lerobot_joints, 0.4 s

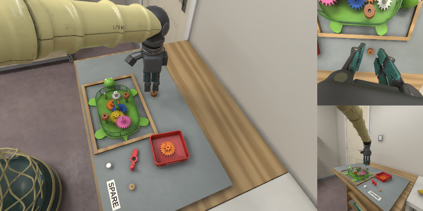R joints 132 14 29 75 -34 -67 47, 891 -154 94, 0 0 -100, 37 93 0, 36. Torso joints 462. Camera 668 -559 594, 32 49 -81, 88 -48 6
{"j1.pos": 131.5, "j2.pos": 14.2, "j3.pos": 29.5, "j4.pos": 75.0, "j5.pos": -33.6, "j6.pos": -67.2, "j7.pos": 47.1, "grip.pos": 32, "t1.pos": 462.4}

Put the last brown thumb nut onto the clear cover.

{"j1.pos": 126.2, "j2.pos": 17.6, "j3.pos": 36.9, "j4.pos": 73.2, "j5.pos": -42.2, "j6.pos": -69.2, "j7.pos": 8.7, "grip.pos": 34, "t1.pos": 462.0}
